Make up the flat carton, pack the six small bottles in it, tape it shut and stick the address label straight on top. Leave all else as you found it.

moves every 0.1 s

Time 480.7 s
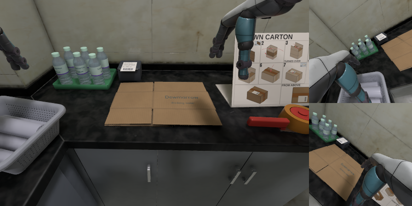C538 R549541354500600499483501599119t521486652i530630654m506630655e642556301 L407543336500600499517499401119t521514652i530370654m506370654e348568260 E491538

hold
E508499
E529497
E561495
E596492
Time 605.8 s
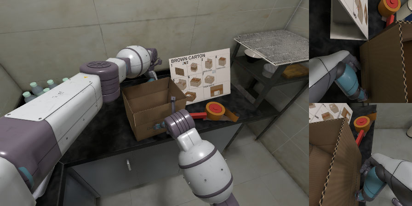C546 R513658362440569541580558518065t516517653i528603654m506602654e572654243 L493657414459551424449418474078t522493653i530396654m506394655e460575352 E516546

Lt514488500
Li501496500
Lt514487500
Lt514486500
hold
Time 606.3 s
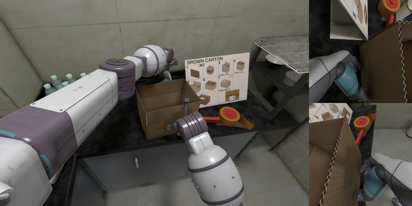C546 R522658361444569545581558512065t516517653i528603654m506602654e573654238 L506657414453550427447418478078t521492653i530394654m506394655e469575355 E520546

Lt514485499
R498500503t506514499i501485499m500492499 L504504499t514486499i501497500m500499500
R499500500t507526496i501477498m500488498e508498500 L501503501
R501498495t507532493i501472496m500486497e517495499 L498497504
R503493490t506527493i501475495m500487498e523493498 L493485507502497500500t512492500i500501500
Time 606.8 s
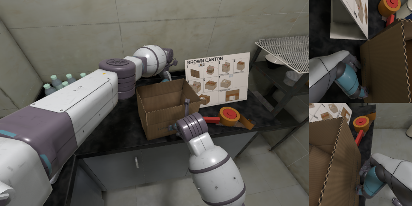C546 R522658360444569545581558512037t520534651i528590654m506593653e576653238 L506657414453550427447418478072t525485653i531391654m506394654e468575355 E520546

R503483487501499500500t503518495i501481496m500488499e518494500 L490470508502496500500t507497500i499502500
R503468489t501511497i500488497m500489499e511494508 L486456505502496500500t502502501i499503500
R501461494500498499500t501508498i500491498m500490499 L488453502502496499500t490509501
R501473499t498480507i501511505m500505503 L492469501t487510500
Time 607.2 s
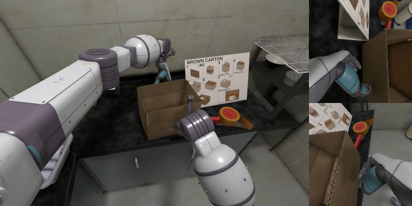C546 R523649356443569546581558513000t523555646i529569650m506578651e580651240 L502644416456552427448419474067t535481653i530393654m506394654e452567359 E520546

R501491500t498484507i501508505m500505504 L497491500
Rt498489506i501505504m500501503
Rt499501502i500498501 Lt498502500
Rt500505501i500494500m500495500
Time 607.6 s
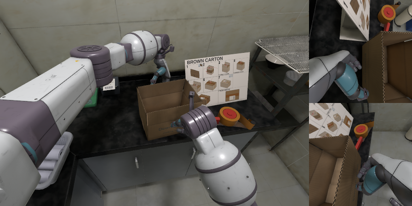C546 R524645356443569545581557514016t521541653i530576655m506578655e580650242 L501639416458553427447420472076t522490653i530394654m506394654e449566359 E520546

Rt500506500i500494500m500495500
R499499500t500505500i500494500m500495500 L499499500
R500483500t500505500i500494500m500495500 L497483500501499500500
R501462500501498500500t500504500i500494500m500494500e514485525 L493463499501498499500
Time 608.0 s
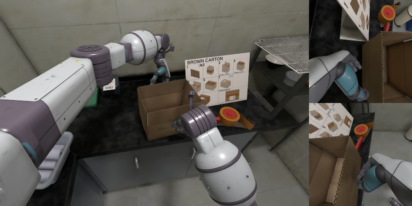C546 R524644356443569545581557514005t521547653i530570655m506573655e580650243 L501639416458553426447420472077t522491653i530394654m506394654e448566360 E520546

R501445500501497499500t500504500m500494500e521477537 L484452499503495499500
R501441499m500494500e522472542 L476457499504492498500
R501444499500498499500t500507498i499494498m500497499e526467544 L468472499505489498500
R502447501500497498500t502517494i499488495m500495497e543453546 L461485501506486497500
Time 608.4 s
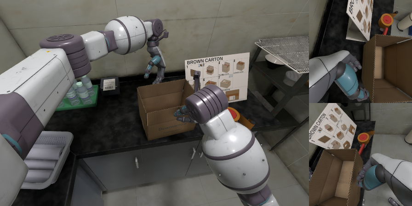C546 R524621356443569544581556517000t521550654i530566655m506566655e589640258 L493621416466558426449423462077t522491653i530394654m506394654e429558360 E520546

R505454502500495497500t502518493i499488495m500495497e553445541 L455494501507484497500
R510462502501492495500e551446530 L451497500508483497500
R514474501502489493500t502510497i500492497m500499500e550451516 L449496498509482497500
R517487501503485490500t501502499i500497499m500502501e553452504 L447497497509482497500
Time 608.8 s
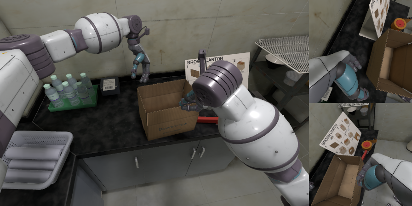C546 R528606356444573540583550525000t521553652i530565655m505563653e608620270 L475620416485568428457430443077t522491653i530394654m506394654e401556352 E520546

R519496502504484489500t501500499i500498499e552455494 L447496497510482497500
R521503502504483489500i500498499e542467487 L448498497510482496500
R521505502504483489500e533478483 L449498497509482496500
R521506502504483489500e527484481 L448498496509482497500
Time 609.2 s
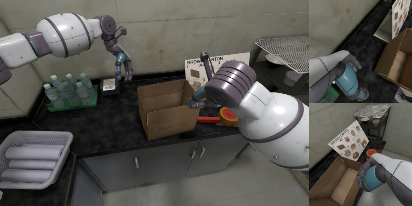C546 R534606356447578533582537544000t521551652i530565655m506565654e625606267 L458619415502577436469439427077t522491653i530394654m506394654e376554339 E520546

R520505503505484489500e525484481 L448497496509482497500
R520505502505484488500 L448498494510482497500
R520506501504484488500 L448499494510482497500
R520505502504484489500 L449497494510482496500
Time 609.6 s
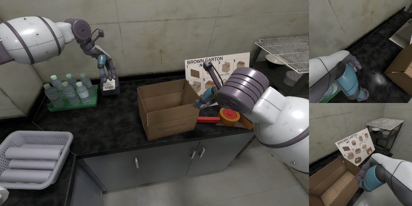C546 R544609357455585526573519565000t521551652i530565655m506565654e635599260 L435618414522585452489453413077t522491653i530394654m506394654e357551322 E520546

R520507502504484489500e516494477 L449498494509482496500
R520508502505484489500 L449499493509482497500
R519508502505484489500 L450498493509482497500
R519509501505484489500 L450499491510482497500
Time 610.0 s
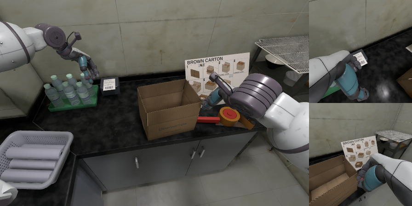C546 R551612358462590522560506579000t521551652i530565655m506565654e641596252 L418618413534588468507463407077t522491653i530394654m506394654e343547304 E520546

R519509501505484489500 L450499491510483497500
R520509501505484489500 L450499491510483497500
R519510501504484489500 L450499491509482497500
R519510502504485489500 L451500491509482497500e483488457
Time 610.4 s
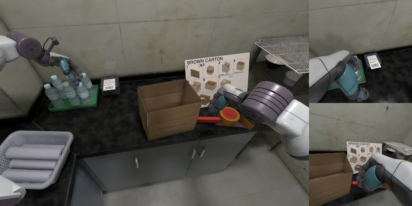C546 R559616358472594521541492591000t521551652i530565655m506565654e647592244 L399617410543590489529475407077t522491653i530394654m506394654e334541286 E520546

R519510502504485489500 L451499491510482497500
R519510501505484488500 L452499490510482497500
R519509501505484489500 L451500489510482497500
R520510501505484489500e512484483 L452500488510482497500
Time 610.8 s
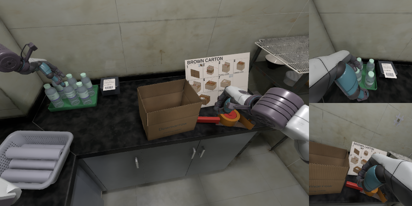C546 R568620359484596521515481597000t521551652i530565655m506565654e651587237 L377617407546587516553487416077t522491653i530394654m506394654e329536270 E520546

R520511501504484489500e511484484 L452501488510482497500
R519509501504484489500 L453501489509483497500
R516508501504486491500 L453507490509483497500
R513507501503490493500 L455519490509483497500
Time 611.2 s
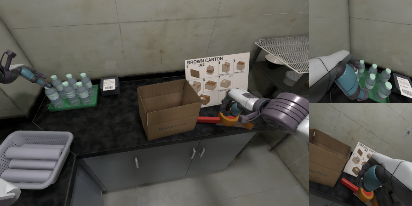C546 R576624360494597525491475596000t521551652i530565655m506565654e655581231 L357617403543582538571495430077t522491653i530394654m506394654e327534258 E520546

R507505501502494496500 L459530490509484497500e497518484
R503501501501497498500 L462538492508485498500e498526490
L469542497507487498500
R500501500 L482544506505490499500
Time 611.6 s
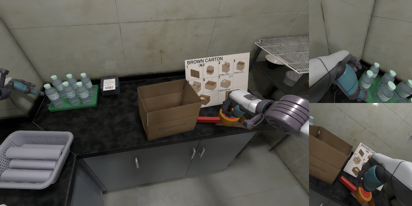C546 R578625360496596526484474595000t521551652i530565655m506565654e656580229 L342630400537575555584499445077t522491653i530394654m506394654e326542254 E520546

L496538514503493499500
L505529517
L506519514
hold
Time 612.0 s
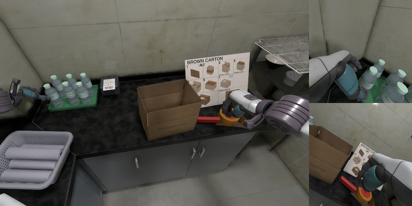C546 R578625359496596526484474595000t521551652i530565655m506565654e656580229 L341642405535573559587499450077t522491653i530394654m506394654e328547263 E520546

hold
hold
hold
L501509508t500499500i500501500m500501500
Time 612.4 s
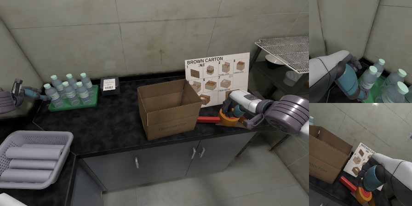C546 R578625360496596526484474595000t521551652i530565655m506565654e656580229 L342643406534573559587500450077t522491653i530394654m506394654e328547264 E520546

L503517516
L507523521
L509524520
L508519515
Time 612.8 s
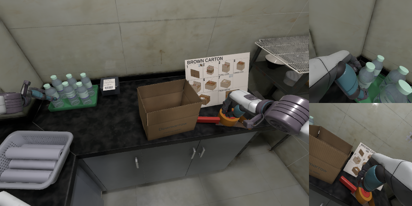C546 R578625360496596526484474595000t521551652i530565655m506565654e656580229 L343650412534573559587499450075t522490653i530395654m506394655e331548275 E520546

L506512509
L502505504
Rt501503499
hold
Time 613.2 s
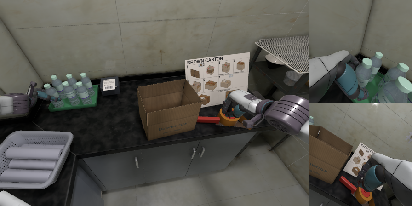C546 R578625360496596526484474595000t521551652i530565655m506565654e656580229 L345654416534573559587500450075t522490653i530395654m506394655e332548281 E520546

hold
Rt501503500
Lt500496500i500504500m500504500
Lt500495500i500505500m500505500
Ri500497499 Lt500495500i500505500m500505500
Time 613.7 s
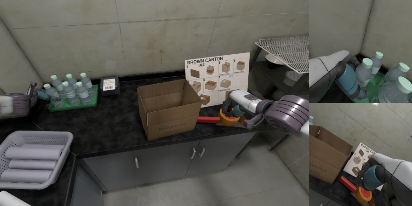C546 R578625360496596526484474595000t521552653i530566655m506565654e656580229 L345654416534573559587500450068t522486653i530399654m506398655e332548281 E520546

Lt500495500i500505500m500505500
Lt500496500i500505500m500505500
Lt500496500i500505500m500505500
Lt499496500i500505500m500505500
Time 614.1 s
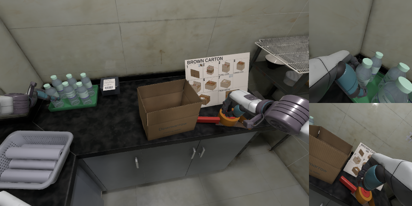C546 R578625360496596526484474595000t521552653i531566655m506565654e656580229 L345654416534573559587500450059t522482653i530404655m506403655e332548281 E520546

Lt499496500i500505500m500505500
Lt500496500i500505500m500505500
Lt500501500i500505500m500505500
Li500499500m500505500
Lt500496500i500502500m500501500
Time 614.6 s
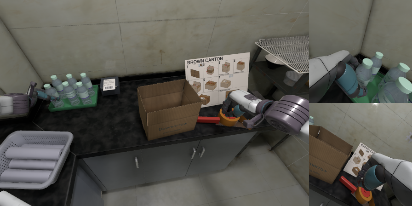C546 R578625360496596526484474595000t521552653i531566655m506565654e656580229 L345654416534573559587500450053t521482653i530408655m506410655e332548281 E520546

Lt501489499i500504499m500501499
Lt501483498i500509499m500502499
Lm500504499
Lt501484498i500510499m500506499
Lt501485498i500510498
L500500500
Rt500502499i500498499
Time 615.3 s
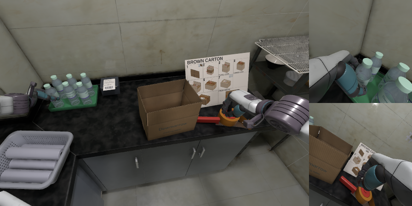C546 R578625360496596526484474595000t521552653i531566655m506565654e656580229 L345654416534573559587500450049t521479653i530409655m506410655e332548281 E520546

L500498500
L500491500
L501480500
L503463499501501500500
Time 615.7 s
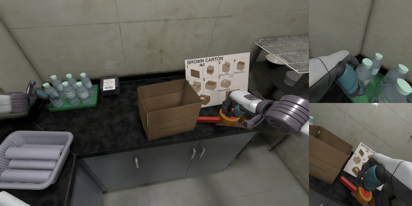C546 R578625359496596526484474595000t520552652i531566655m506565654e656580229 L345651415534573559587500451049t521479653i530409655m506410655e332548278 E520546

L505450496501503501500
L510443492500505502500
Ri499497499 L516443490500507503500
L522446488500509504500e494493471
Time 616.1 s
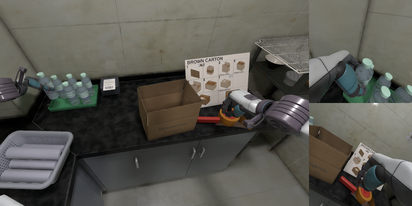C546 R578625360496596526484474595000t520552652i531566655m506565654e656580229 L348633414535574558585501447049t521479653i530409655m506410655e328545266 E520546

L526450487500511505500e495494472
L532456485500514505500
L536464483500516505500
L541474483501517506500
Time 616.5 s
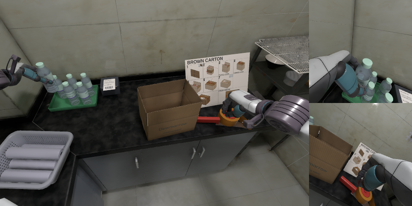C546 R578625360496596526484474595000t520551652i530565655m506565654e656580229 L361613407539577550573508432049t521479653i530409655m506410655e327542256 E520546

L543483483501518507500
L546489483500519507500
L546490483500519507500
L547491482500519507500e500492498
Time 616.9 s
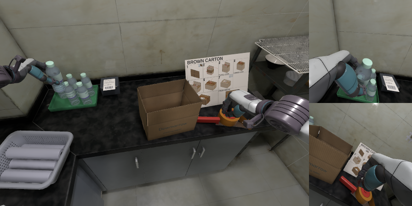C546 R578625360496596526484474595000t520551652i530565655m506565654e656580229 L379608400542581541553515417049t521479653i530409655m506410655e326538254 E520546

L547491482500519508500e501492502
L547491484500519508500e501491506
L548491486500520507500e502490511
L548491488499519507500e502492514
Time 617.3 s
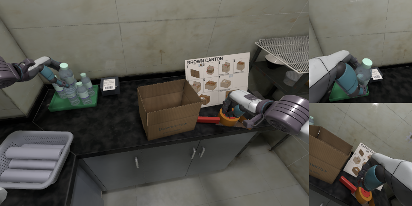C546 R578625360496596526484474595000t520551652i530565655m506565654e656580229 L398605394541586530528520406049t521479653i530409655m506410655e327535256 E520546

L548492489499519507500
L548490490500519507500
L548491490500519508500
L549491490500519508500
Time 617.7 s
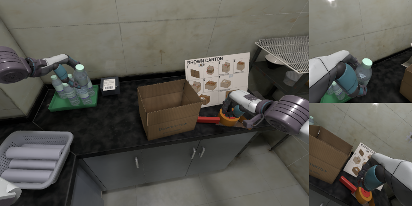C546 R578625360496596526484474595000t520551652i530565655m506565654e656580229 L417602389538590519501521402049t521479653i530409655m506410655e328533263 E520546

L549491491500519507500
L549490494500519507500
L549490496500519508500
L550490496499519508500
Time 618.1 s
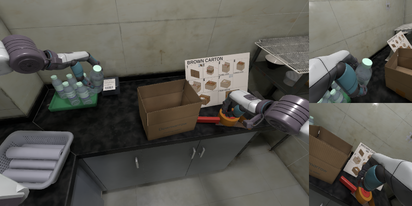C546 R578625360496596526484474595000t520551652i530565655m506565654e656580229 L436599386531594510473519406049t521479653i530409655m506410655e331536276 E520546

L550491496499519507500
L550490496500518507500
L550490497500518508500
L551490498500519508500
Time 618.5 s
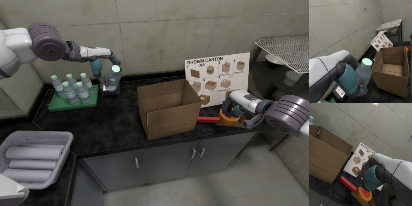C546 R578625360496596526484474595000t520551652i530565655m506565654e656580229 L456595384522597503448514416049t521479653i530409655m506410655e337542293 E520546

L551491499500519508500e528516551
L551492501500518507500e533513552
L552492502500518507500e536511552
L552497503500519508500
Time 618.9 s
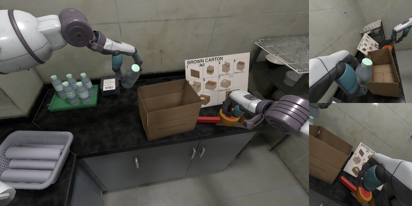C546 R578625360496596526484474595000t520551652i530565655m506565654e656580229 L473593384513599498429508430049t521479653i530409655m506410655e349548313 E520546

L552501503500519508500t502484497i499509498m500505498
L552503504500518508500
L552504505500518507500
L551506506501518507500e553505543
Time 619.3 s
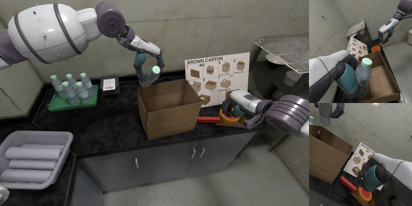C546 R578625360496597526484474595000t520551652i530565655m506565654e656580229 L493594385501600496413499450049t522479653i529409654m506410654e368553333 E520546

L549509506501517507500e552504538
L539509505501514506500e544503529
L527507504500510504500e530503518
L513504502
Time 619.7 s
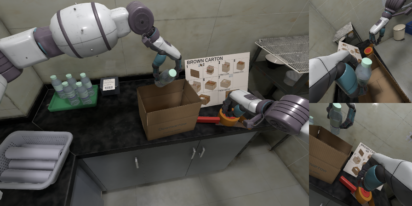C546 R578625359496596526484474595000t520551652i530565655m506565654e655580229 L510597388491600497405491471049t522478653i529409654m506410654e385554345 E520546

L504501500
hold
hold
hold
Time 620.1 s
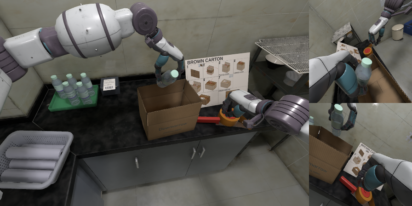C546 R578625360496596526484474595000t520551652i530565655m506565654e656580229 L513598388490599497404490473049t522478653i529409654m506410654e387555346 E520546

L504509501501500499500t500485498
L509521501501500497500
L514536501502500495500
L518543502502500493500
